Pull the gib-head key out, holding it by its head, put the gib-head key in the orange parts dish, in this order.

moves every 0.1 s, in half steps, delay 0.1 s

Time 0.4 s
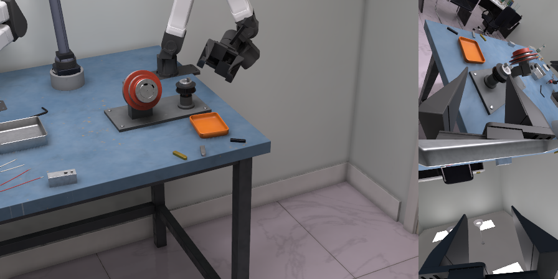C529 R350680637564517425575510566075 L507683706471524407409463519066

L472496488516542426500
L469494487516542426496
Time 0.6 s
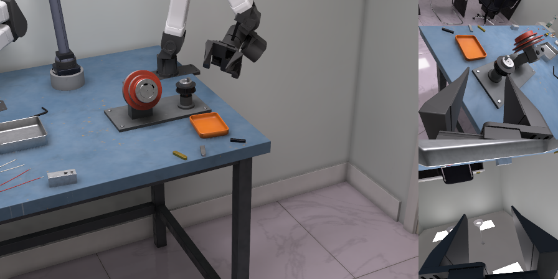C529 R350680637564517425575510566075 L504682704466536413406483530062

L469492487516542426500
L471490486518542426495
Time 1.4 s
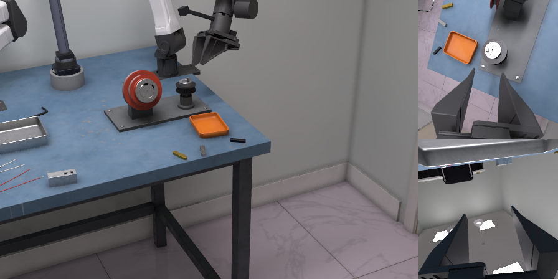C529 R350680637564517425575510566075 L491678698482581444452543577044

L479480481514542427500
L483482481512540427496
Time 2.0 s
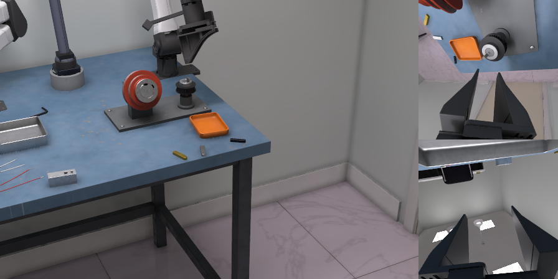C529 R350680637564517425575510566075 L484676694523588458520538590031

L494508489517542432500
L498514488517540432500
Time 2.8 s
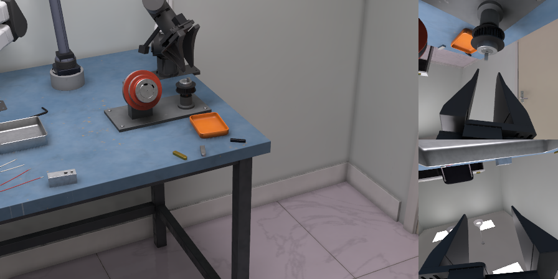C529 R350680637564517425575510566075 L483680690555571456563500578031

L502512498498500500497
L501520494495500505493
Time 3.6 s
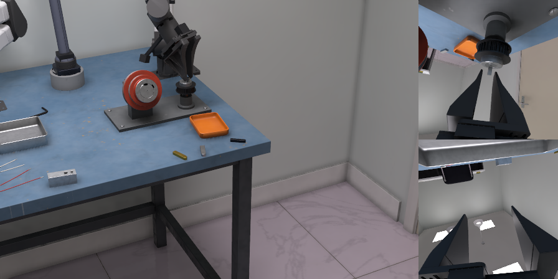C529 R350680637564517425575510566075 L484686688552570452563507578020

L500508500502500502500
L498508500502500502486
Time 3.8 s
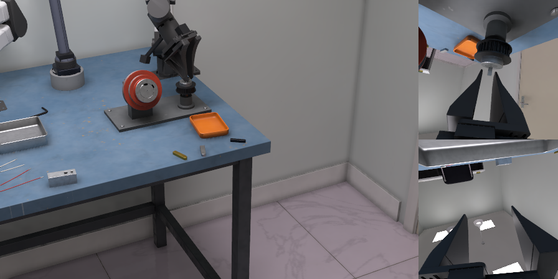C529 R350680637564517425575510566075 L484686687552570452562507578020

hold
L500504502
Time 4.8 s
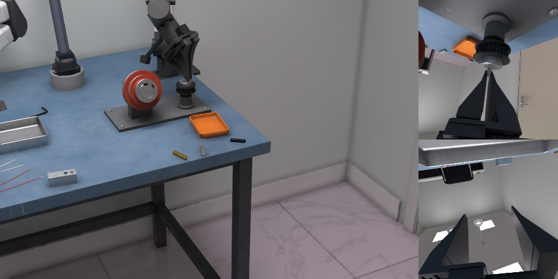C529 R350680637564517425575510566075 L485686688553571453562506578005

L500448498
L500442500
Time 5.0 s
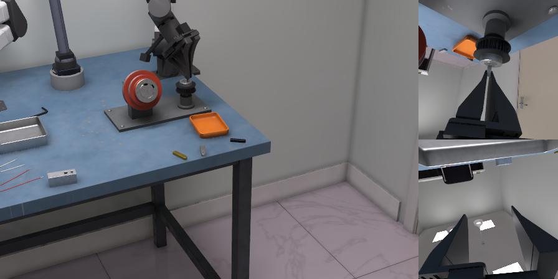C529 R350680637564517425575510566075 L484685688552572453562506578006

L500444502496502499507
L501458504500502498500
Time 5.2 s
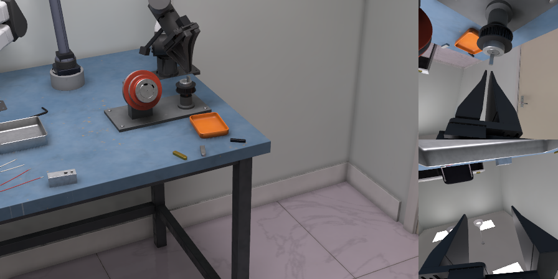C529 R350680637564517425575510566075 L484679687551571452562508578004

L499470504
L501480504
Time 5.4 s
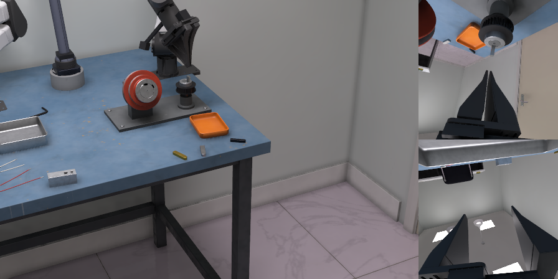C529 R350680637564517425575510566075 L484676687551571452563507578003

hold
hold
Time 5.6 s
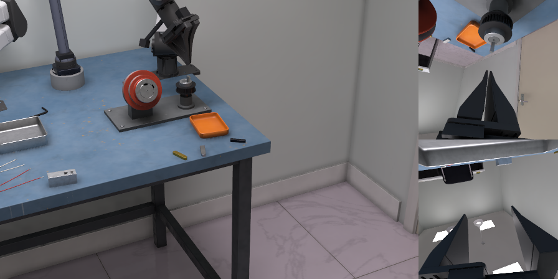C529 R350680637564517425575510566075 L484675688551571452562507578003

L500514500500500498517
L502530498500502498500
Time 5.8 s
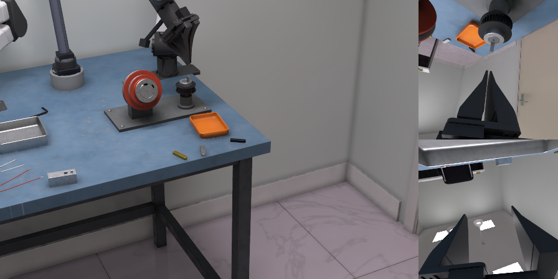C529 R350680637564517425575510566075 L484675688551571452562507578008

L502540500499502496500
L500540502
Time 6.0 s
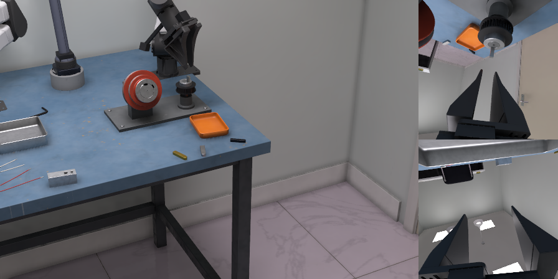C529 R350680637564517425575510566075 L484678687552571452563507577020

L503536504
L503530504
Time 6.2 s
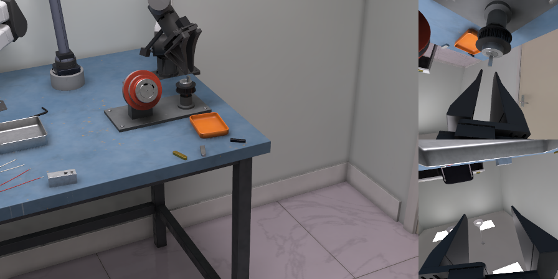C529 R350680637564517425575510566075 L484682688552571452563507577020

R500500500 L500518502
hold
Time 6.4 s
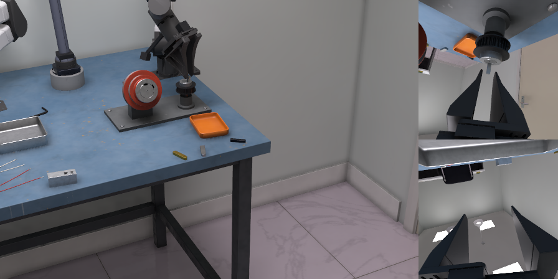C529 R350680637564517425575510566075 L484685688552571452563506577020

L502500500
L502500500500502498486
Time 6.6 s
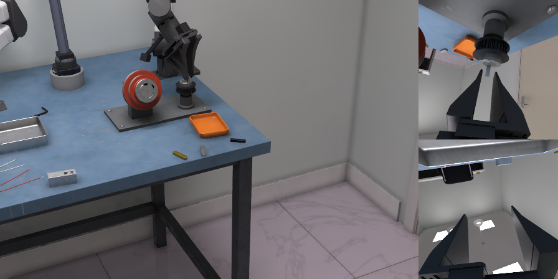C529 R350680637564517425575510566075 L484685688552571452563506577020

hold
hold
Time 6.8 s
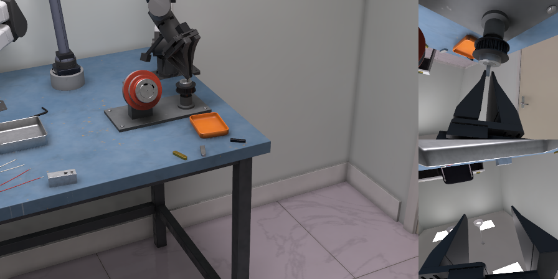C529 R350680637564517425575510566075 L484685688551571452563507577005

L502500502500500498497
hold
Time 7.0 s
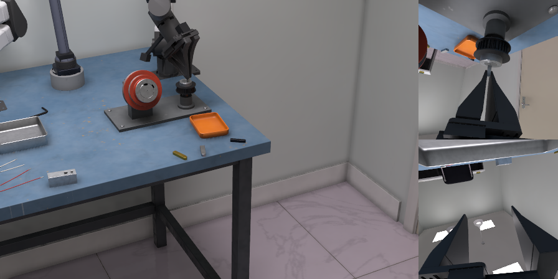C529 R350680637564517425575510566075 L484685688551571452564507577005

hold
L502486502500500498506
L502472502498500498500
L502460502
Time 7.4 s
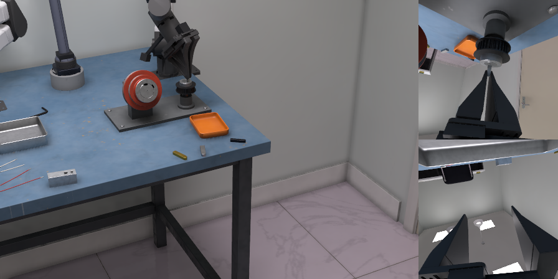C529 R350680637564517425575510566075 L484685688551571452563507577005

L502450502
L502446500
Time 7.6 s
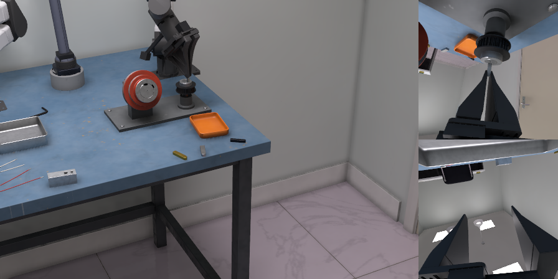C529 R350680637564517425575510566075 L484683688551571452563507577005

L502448500498500498500
L504446499
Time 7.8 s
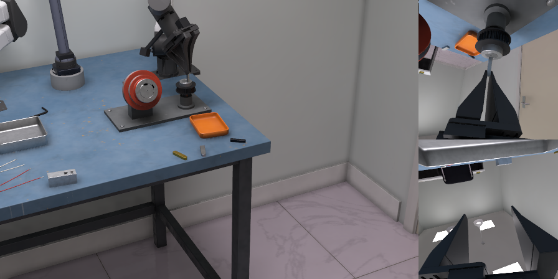C529 R350680637564517425575510566075 L484680688551572452564506577005

L502458500500500498500
L501476504
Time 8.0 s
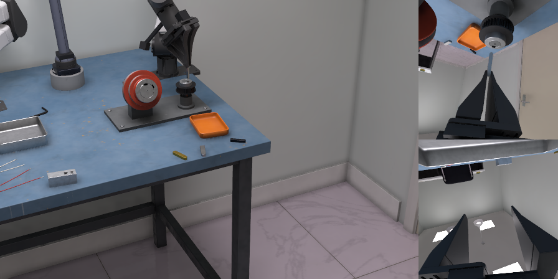C529 R350680637564517425575510566075 L484675687551571451564507577005

hold
hold
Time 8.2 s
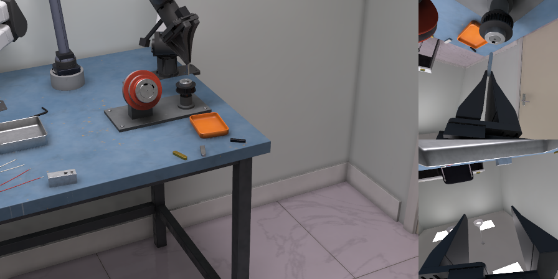C529 R350680637564517425575510566075 L484674688551571452564507577005

hold
L509490480490494514500
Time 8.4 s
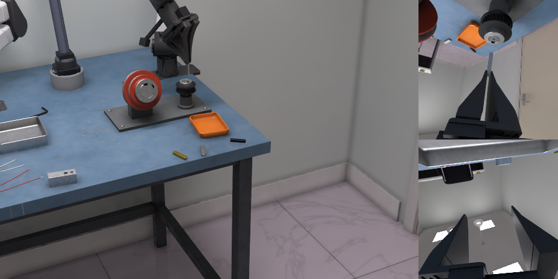C529 R350680637564517425575510566075 L484674688551571452564507577005

L518490461481488532500
L527504445473484545500
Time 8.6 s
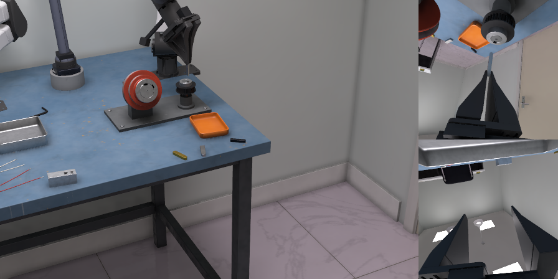C529 R350680637564517425575510566075 L485674686547573451561513578005

L534522438470482552500
L540540433469480556500
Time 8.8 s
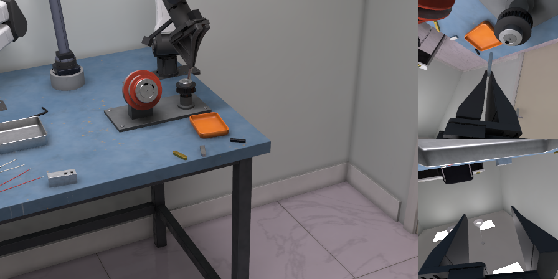C529 R350680637564517425575510566075 L488675681538575446554529579005

L542558434471478557500
L537568441473480555500
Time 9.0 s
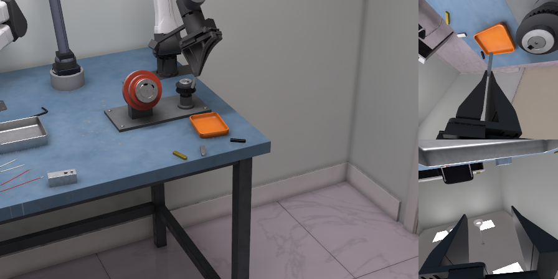C529 R350680637564517425575510566075 L492679674528575440541547578005

L530566446474482551500
L522562460477484546500
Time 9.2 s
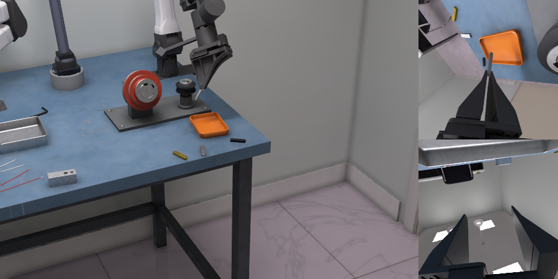C529 R350680637564517425575510566075 L496685668518573434527561575005

L514556473482486539500
L508548487486490529500
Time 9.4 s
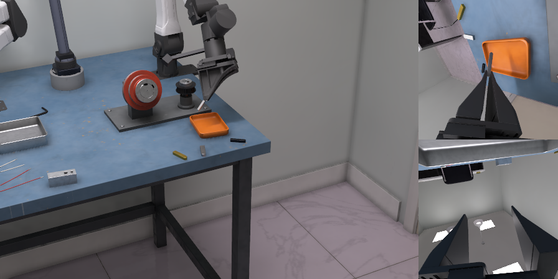C529 R350680637564517425575510566075 L498690664511570429514569571005

L503538493492494515500
L502524498497496509500
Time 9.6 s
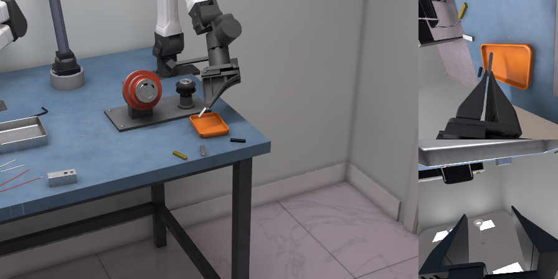C529 R350680637564517425575510566075 L498694663508568427507573568005

L500514500
hold
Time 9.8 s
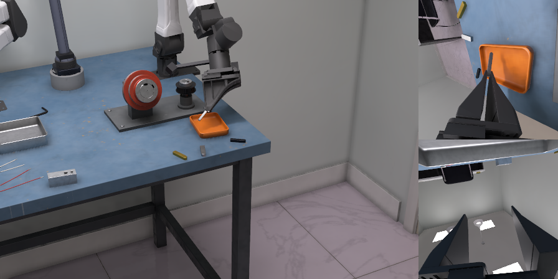C529 R350680637564517425575510566075 L499696662508567426505573568005

hold
L504520501500500502500
L511532502
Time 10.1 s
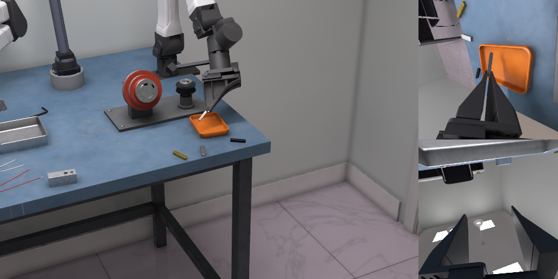C529 R350680637564517425575510566075 L499696662508567427505573568005

L511538502500502502500
L504532501
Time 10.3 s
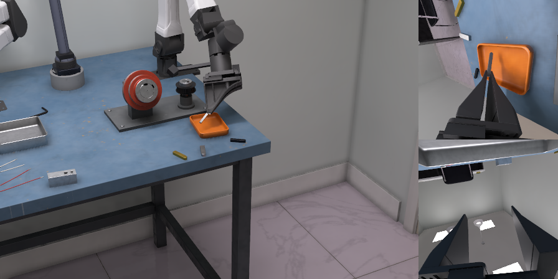C529 R350680637564517425575510566075 L500698662508568427505573568005

hold
L500510502
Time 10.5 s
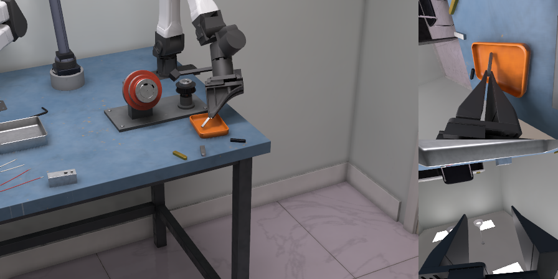C529 R350680637564517425575510566075 L501701662508568427505573568005

hold
hold
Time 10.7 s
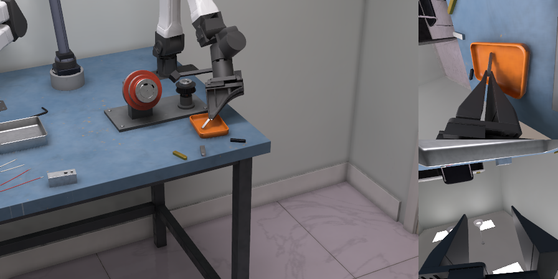C529 R350680637564517425575510566075 L501701662508567427505573568005

L498508502500502500514
hold
